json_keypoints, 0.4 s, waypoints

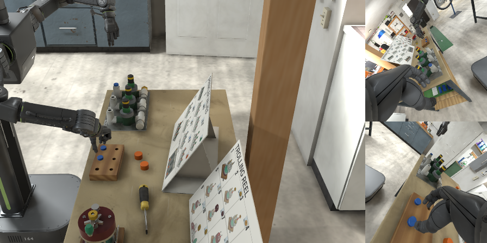R 473 -411 85, 0 1 -100, 28 96 1, 42, tips 13 12 105, 20 66 105, 5 66 105, -9 34 55, -18 33 50. L 443 280 203, 1 0 -100, -26 97 0, 31, tips 13 -17 105, 20 -61 105, 6 -61 105, -9 -34 55, -18 -32 50. Base. Camera 745 -1588 995, 3 82 -56, 100 -3 1
{"right": {"points": [473.1, -412.1, 205.5, 464.5, -440.6, 85.2, 481.9, -381.4, 85.8], "thumb": [13.1, 11.9, 104.8], "index": [19.7, 66.0, 105.3], "middle": [4.8, 66.4, 105.4], "ring": [-8.5, 34.3, 55.1], "little": [-18.1, 32.5, 49.9]}, "left": {"points": [442.1, 279.7, 323.4, 436.2, 304.7, 203.4, 449.5, 254.9, 203.4], "thumb": [12.6, -17.2, 104.5], "index": [19.8, -61.4, 105.2], "middle": [5.5, -61.1, 105.5], "ring": [-8.6, -34.1, 55.3], "little": [-18.0, -32.4, 50.2]}, "base": [0.0, 0.0, 0.000]}

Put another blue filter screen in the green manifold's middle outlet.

{"right": {"points": [473.1, -423.6, 188.5, 465.0, -453.2, 68.6, 480.9, -393.9, 68.5], "thumb": [13.1, 12.0, 104.8], "index": [19.6, 65.6, 105.3], "ring": [-8.6, 34.3, 54.8], "little": [-17.8, 32.5, 49.9]}, "left": {"points": [442.1, 280.0, 323.2, 436.2, 304.9, 203.2, 449.5, 255.2, 203.2], "thumb": [12.6, -17.0, 104.9], "index": [19.8, -60.8, 105.2], "middle": [5.5, -61.2, 105.2], "ring": [-8.6, -34.2, 54.6], "little": [-17.8, -32.4, 50.3]}, "base": [0.1, 0.1, 0.000]}
